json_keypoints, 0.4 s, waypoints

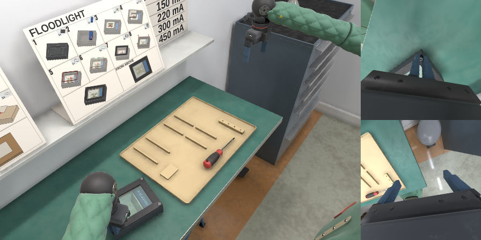R 759 -409 236, 0 0 -100, 0 -100 0, 110. L 586 451 60, 0 0 -100, 84 54 0, 8. Camera 150 557 863, 56 -48 -68, -67 -75 -2
{"right": {"points": [759.1, -408.6, 355.7, 758.8, -343.8, 235.5, 758.9, -473.8, 235.8]}, "left": {"points": [586.0, 451.0, 180.4, 597.8, 458.7, 60.4, 574.1, 443.3, 60.4]}}

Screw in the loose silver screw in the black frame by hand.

{"right": {"points": [759.0, -409.1, 355.4, 758.8, -344.2, 235.3, 758.8, -474.2, 235.4]}, "left": {"points": [586.0, 450.8, 180.8, 596.4, 457.9, 60.8, 575.5, 444.0, 60.8]}}
